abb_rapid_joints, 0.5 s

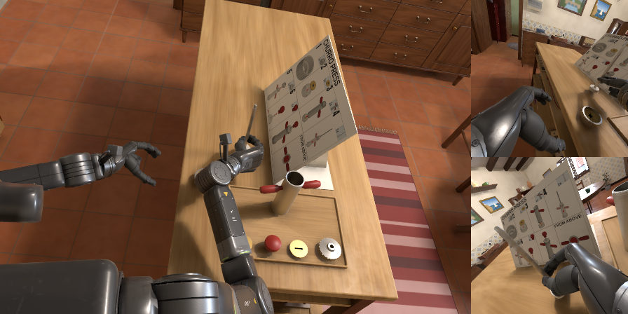R joints 14 29 -11 94 -34 -63 145, 569 -454 81, 93 -11 -35, -12 -99 0, 3, tips 15 36 124, 22 55 126, 9 54 125, -10 43 56, -22 42 51. L joints 58 11 -83 83 24 -33 103, 491 -182 50, -7 -76 -64, -100 9 0, 82, tips 15 2 124, 23 -95 126, 6 -95 125, -10 -40 66, -21 -39 60. Torso joints 340. Base. Camera -114 -191 888, 59 -21 -78, -13 -98 17
T_ROB_R: MoveAbsJ [13.9,29.4,-11.2,94.5,-33.6,-63.3,145.3], vmax, fine, tool0;
T_ROB_R: g_MoveTo 3.2;
T_ROB_R: Set_thumb [14.8,36.4,124.2];
T_ROB_R: Set_index [22.0,54.7,126.0];
T_ROB_R: Set_middle [9.0,54.5,124.6];
T_ROB_R: Set_ring [-9.9,43.1,55.9];
T_ROB_R: Set_little [-21.7,41.9,50.7];
T_ROB_L: MoveAbsJ [57.8,11.1,-83.2,83.4,24.3,-33.5,103.3], vmax, fine, tool0;
T_ROB_L: g_MoveTo 81.8;
T_ROB_L: Set_thumb [15.2,1.5,124.3];
T_ROB_L: Set_index [23.4,-95.2,125.5];
T_ROB_L: Set_middle [5.9,-95.3,125.3];
T_ROB_L: Set_ring [-9.7,-40.0,66.2];
T_ROB_L: Set_little [-21.4,-38.9,59.6];
Set_torso [339.5];
Set_base [0.0,0.0,0.0];

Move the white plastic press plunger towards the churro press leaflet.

T_ROB_R: MoveAbsJ [13.6,28.8,-10.8,92.6,-33.4,-61.8,146.4], vmax, fine, tool0;
T_ROB_R: g_MoveTo 0.0;
T_ROB_R: Set_thumb [19.8,64.4,112.2];
T_ROB_R: Set_index [19.9,39.6,119.7];
T_ROB_R: Set_middle [5.3,41.1,117.6];
T_ROB_R: Set_ring [-10.0,43.3,55.7];
T_ROB_R: Set_little [-21.0,41.1,51.4];
T_ROB_L: g_MoveTo 82.4;
T_ROB_L: Set_thumb [15.2,2.3,124.3];
T_ROB_L: Set_index [23.2,-95.4,125.5];
T_ROB_L: Set_middle [5.9,-95.5,125.3];
T_ROB_L: Set_ring [-9.7,-40.0,66.4];
T_ROB_L: Set_little [-21.3,-38.9,59.7];
